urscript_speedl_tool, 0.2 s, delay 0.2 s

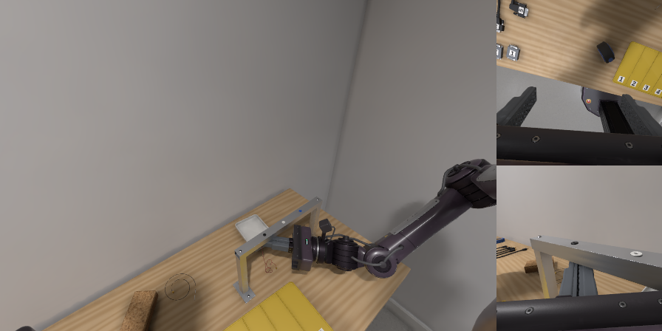R 28 515 401, -98 -5 18, 18 0 98, 1. L -217 327 30, 0 100 0, 68 0 73, 110. Base. Camera 671, -2 55 84, 100 4 0

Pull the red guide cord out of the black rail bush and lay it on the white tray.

speedl(in_tool([0.000, -0.010, -0.001, 0.00, 0.00, 0.00]), a=5) # right
rq_move(255) # right
speedl(in_tool([0.000, 0.000, 0.000, 0.00, 0.00, 0.00]), a=5) # left
rq_move(0) # left
set_base([0.000, 0.000, 0.00])
